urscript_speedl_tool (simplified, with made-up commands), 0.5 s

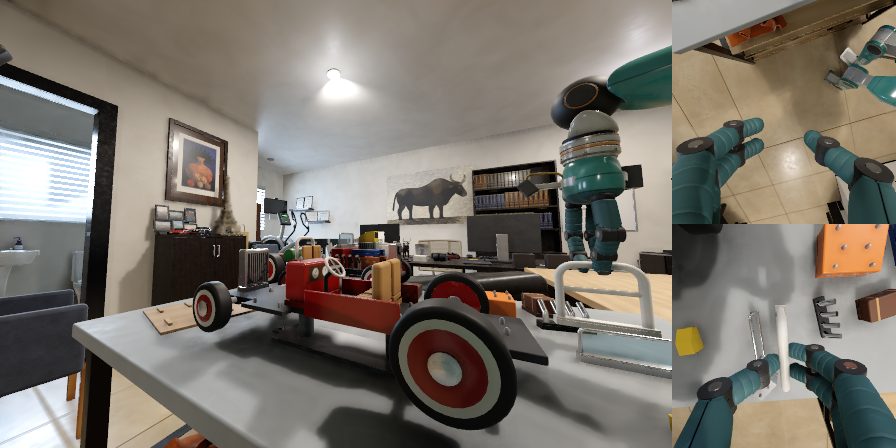R 371 33 321, 0 100 0, 53 0 85, 4, tips 0 -11 145, 12 10 146, -12 11 147. L -386 -62 155, 0 100 0, 63 0 -78, 39, tips 0 29 145, 12 -28 147, -12 -28 146. Base. Camera 154, 0 -7 100, 100 0 0

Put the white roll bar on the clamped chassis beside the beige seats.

right: speedl(in_tool([0.120, -0.099, -0.139, 0.00, 0.00, -0.88]), a=5)
right: rq_move(255)
right: set_thumb([0.000, 0.000, 0.000])
right: set_index([0.000, 0.000, 0.000])
right: set_middle([0.000, 0.000, 0.000])
left: speedl(in_tool([0.000, 0.000, 0.000, 0.00, 0.00, 0.00]), a=5)
left: rq_move(174)
left: set_thumb([0.000, 0.000, 0.000])
left: set_index([0.000, 0.000, 0.000])
left: set_middle([0.000, 0.000, 0.000])
set_base([0.000, 0.000, 0.000])
